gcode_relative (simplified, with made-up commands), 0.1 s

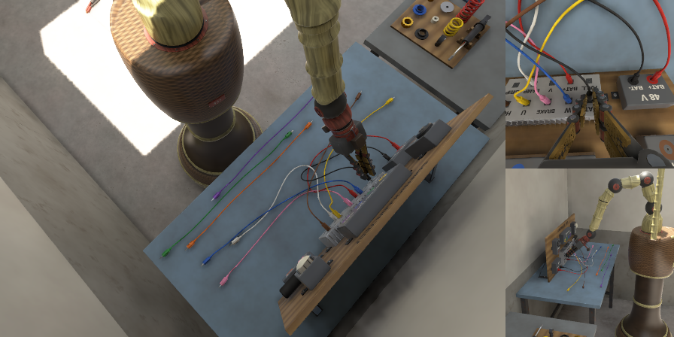R 652 262 139, 68 15 -71, -20 98 1, 12. Base. Camera 680 -135 1046, -25 12 -96, 55 83 -4

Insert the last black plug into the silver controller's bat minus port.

G91 G1 X0.0 Y0.0 Z0.0 A0.5 B-2.1 C0.0 S0.0
